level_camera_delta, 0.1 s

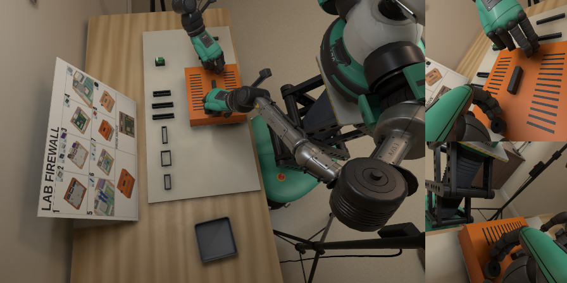R 23 758 607, 0 100 1, 73 1 -68, 36, tips 15 21 124, 24 72 126, 7 72 125, -10 40 63, -21 39 59. L 49 756 423, 2 100 -1, 82 -2 -57, 36, tips 15 -21 124, 24 -73 125, 6 -72 125, -10 -40 65, -21 -39 59. Base. Camera 850, 3 92 38, 100 -4 0

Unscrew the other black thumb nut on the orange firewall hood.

R500500500499534500501t500500500i500500500m500500500r500500501l500500501 L498499500501533501500t500500500i500500500m500500500r500500501l500500501 B500500500
